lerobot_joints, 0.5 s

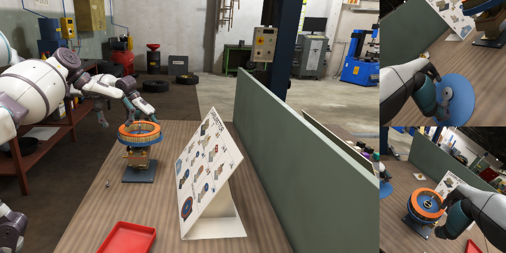R joints 92 42 -70 128 41 -89 69, 646 -40 234, 13 3 -99, 98 15 14, 56, tips 21 20 153, 30 97 155, 5 96 155. L joints 45 53 -25 107 53 -65 9, 705 337 46, 2 0 -100, -93 37 -2, 39, tips 21 -16 143, 23 -98 143, 9 -54 91. Torso joints 496. Base. Camera 867 -919 578, 5 93 -38, 100 -4 3
{"right_j1.pos": 92.0, "right_j2.pos": 41.9, "right_j3.pos": -69.6, "right_j4.pos": 127.9, "right_j5.pos": 40.7, "right_j6.pos": -88.9, "right_j7.pos": 69.1, "right_grip.pos": 47, "right_thumb_x.pos": 21.4, "right_thumb_y.pos": 19.6, "right_thumb_z.pos": 153.2, "right_index_x.pos": 29.6, "right_index_y.pos": 96.9, "right_index_z.pos": 154.7, "right_middle_x.pos": 5.5, "right_middle_y.pos": 96.0, "right_middle_z.pos": 154.5, "left_j1.pos": 45.2, "left_j2.pos": 53.4, "left_j3.pos": -25.1, "left_j4.pos": 107.5, "left_j5.pos": 53.0, "left_j6.pos": -65.1, "left_j7.pos": 8.7, "left_grip.pos": 33, "left_thumb_x.pos": 21.4, "left_thumb_y.pos": -16.3, "left_thumb_z.pos": 142.6, "left_index_x.pos": 22.7, "left_index_y.pos": -98.1, "left_index_z.pos": 143.0, "left_middle_x.pos": 8.7, "left_middle_y.pos": -53.9, "left_middle_z.pos": 91.2, "t1.pos": 495.8, "forward.pos": 0.0, "left.pos": 0.0, "turn_left.pos": 0.0}

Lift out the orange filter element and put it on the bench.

{"right_j1.pos": 89.9, "right_j2.pos": 39.8, "right_j3.pos": -70.8, "right_j4.pos": 126.2, "right_j5.pos": 36.1, "right_j6.pos": -79.8, "right_j7.pos": 62.2, "right_grip.pos": 44, "right_thumb_x.pos": 21.4, "right_thumb_y.pos": 21.6, "right_thumb_z.pos": 153.2, "right_index_x.pos": 29.6, "right_index_y.pos": 94.3, "right_index_z.pos": 154.7, "right_middle_x.pos": 5.7, "right_middle_y.pos": 94.5, "right_middle_z.pos": 154.4, "left_j1.pos": 44.2, "left_j2.pos": 52.7, "left_j3.pos": -25.7, "left_j4.pos": 108.4, "left_j5.pos": 51.3, "left_j6.pos": -64.7, "left_j7.pos": 10.0, "left_grip.pos": 30, "left_thumb_x.pos": 22.0, "left_thumb_y.pos": -18.9, "left_thumb_z.pos": 141.1, "left_index_x.pos": 23.1, "left_index_y.pos": -96.8, "left_index_z.pos": 142.4, "left_middle_x.pos": 8.7, "left_middle_y.pos": -54.2, "left_middle_z.pos": 92.4, "t1.pos": 496.0, "forward.pos": 0.0, "left.pos": -0.1, "turn_left.pos": 0.0}
